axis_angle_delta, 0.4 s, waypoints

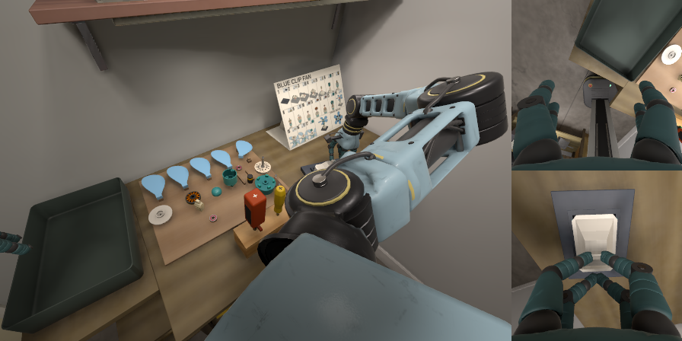R 81 -722 891, 4 -2 -100, 69 -72 4, 7, tips 18 -11 129, 19 11 130, -19 4 130, -19 -4 130. L 509 47 1081, 0 0 -100, 0 -100 0, 112, tips 19 66 131, 19 -66 131, -19 -66 131, -19 66 131. Base. Head -62 45. Camera 90 -74 1400, 33 -62 -71, -88 -47 0

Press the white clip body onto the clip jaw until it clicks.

right position: 0.0 0.1 -1.1; rotation: 0.41 0.87 0.28 0.1; gripper: 0.0; thumb: 0.1 3.1 -2.0; index: 0.0 -4.5 -4.1; middle: 0.0 -4.0 -4.0; ring: 0.0 4.1 -4.0
left position: 0.0 0.0 0.0; rotation: 0.94 -0.35 0.02 0.1
base: 0.0 0.0 0.0
